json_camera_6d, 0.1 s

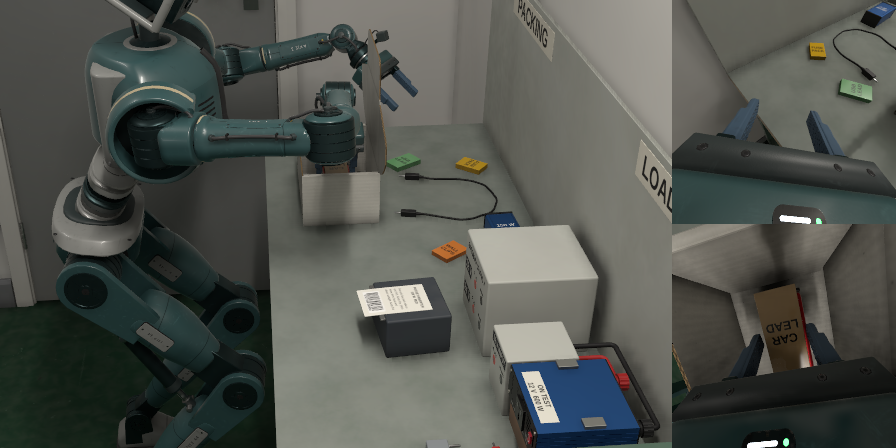R -1 -116 2106, -2 65 76, 100 -4 6, 60. L 162 -304 2368, 68 72 -14, -65 51 -56, 68. Base. Camera 1013, 0 -86 -50
{"right": {"position": [-0.001, -0.116, 2.106], "rotation": [-0.074, -0.755, 0.652, 0.997, -0.042, 0.064], "gripper": 0.060}, "left": {"position": [0.162, -0.304, 2.368], "rotation": [0.334, -0.473, -0.816, -0.649, 0.513, -0.562], "gripper": 0.068}, "base": [0.000, 0.000, 0.000]}

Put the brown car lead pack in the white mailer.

{"right": {"position": [0.000, -0.114, 2.107], "rotation": [-0.072, -0.753, 0.654, 0.997, -0.039, 0.064], "gripper": 0.066}, "left": {"position": [0.162, -0.303, 2.368], "rotation": [0.334, -0.473, -0.815, -0.649, 0.512, -0.563], "gripper": 0.068}, "base": [0.000, 0.000, 0.000]}
